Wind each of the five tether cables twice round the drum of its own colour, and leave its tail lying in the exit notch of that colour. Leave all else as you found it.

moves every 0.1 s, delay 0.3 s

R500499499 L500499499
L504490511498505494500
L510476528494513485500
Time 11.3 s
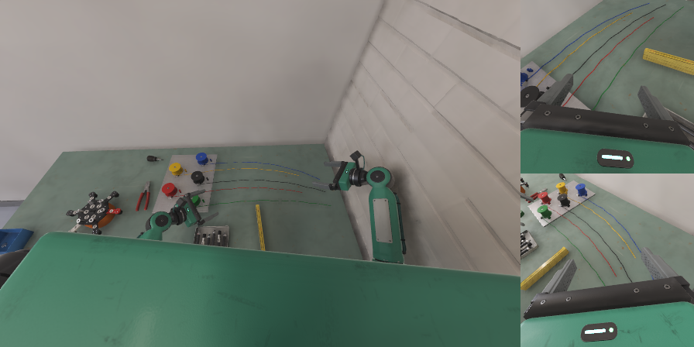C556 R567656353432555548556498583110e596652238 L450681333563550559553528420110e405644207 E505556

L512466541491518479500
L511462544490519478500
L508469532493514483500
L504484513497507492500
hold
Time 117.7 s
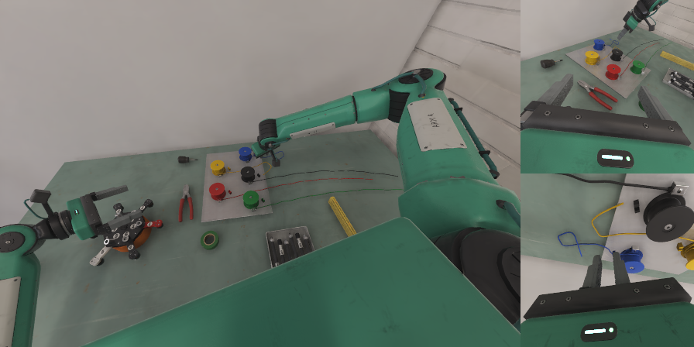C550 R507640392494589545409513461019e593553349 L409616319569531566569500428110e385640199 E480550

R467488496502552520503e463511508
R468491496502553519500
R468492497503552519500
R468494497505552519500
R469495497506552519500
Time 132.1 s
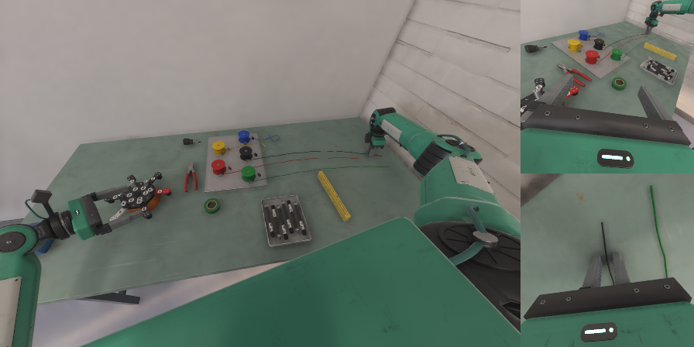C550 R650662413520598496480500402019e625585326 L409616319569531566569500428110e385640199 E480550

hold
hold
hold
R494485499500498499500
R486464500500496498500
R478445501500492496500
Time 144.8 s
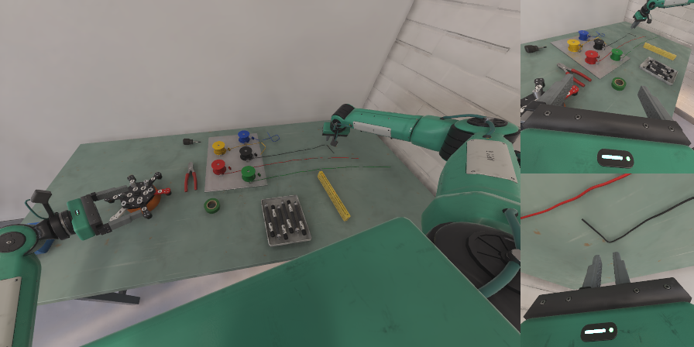C550 R596647428515589543404503527020e629569326 L409616319569531566569500428110e385640199 E480550

R486489500511550516500
R486490500512549516500
R487493500513549516500
R488493500514550515500
R488494500514550514500
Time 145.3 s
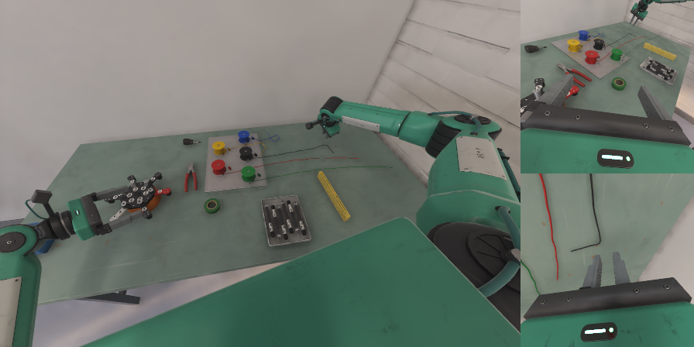C550 R588641428526588539468470590020e624570331 L409617319569531566569500428110e385640199 E480550

R489496499515549514500
R490497498516549513500
R490498498516549512500
R492499498517549512500e483507509
R493500497518549511500e484507508
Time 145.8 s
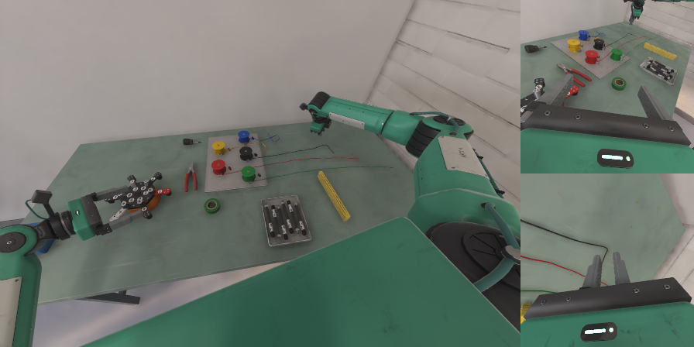C550 R582639428536587533558452566020e616574336 L409617319569531566569500428110e385640199 E480550

R494500496519549510500e485510506
R495502495519549510500e484511507
R496504495519549509500
R497504495520549508500
R498505495520549506500
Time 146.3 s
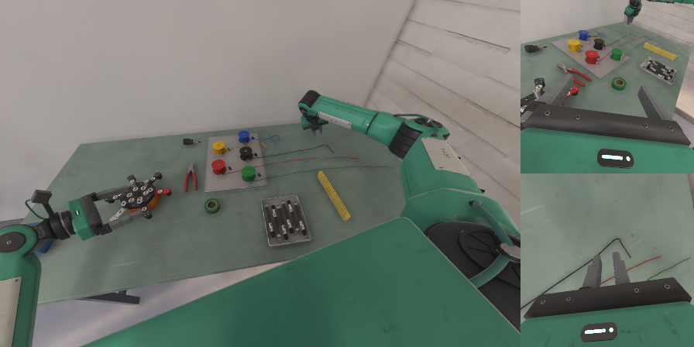C550 R578639427544587525589462477020e609579340 L409616319569531566569500428110e385640199 E480550

R500506494520547505500
R500504496514532504500
R501501498506514502500
hold
hold
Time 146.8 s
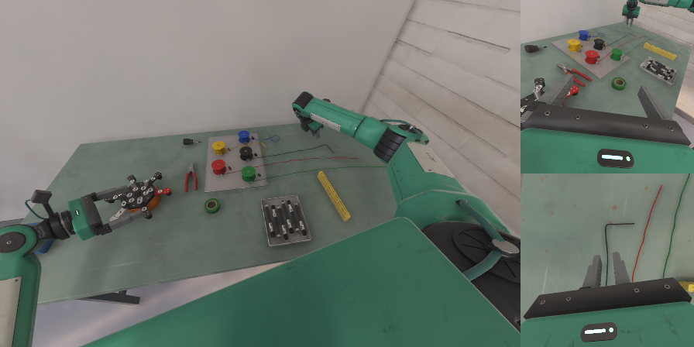C550 R576642425549586514536495407020e602585341 L409616319569531566569500428110e385640199 E480550

R516506505498497505500
R532514512497495511500
R536522513494493518500
R527527510493492522500
R518530506495494517500
